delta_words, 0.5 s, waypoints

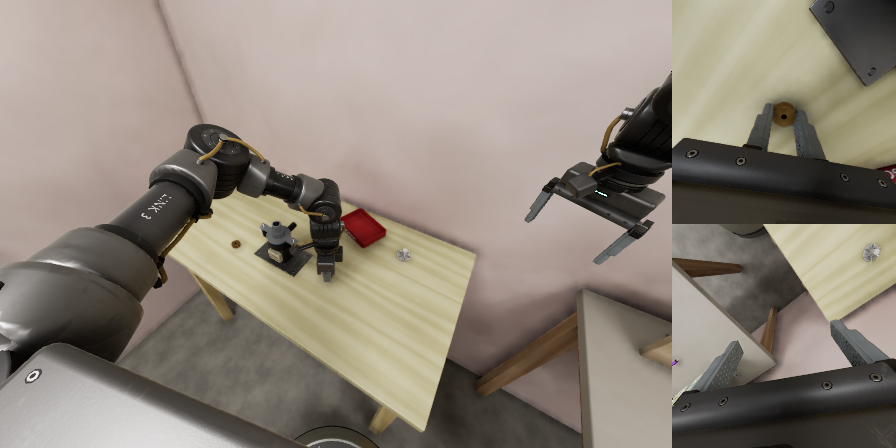R 422 345 318, 0 100 0, -54 0 84, 110. L -26 655 444, 0 100 0, 1 0 100, 27. Base. Camera 676, 0 71 71, 100 0 0

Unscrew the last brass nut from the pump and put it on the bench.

R right 0 L right 0 tipaway 0 open 17 B500500500
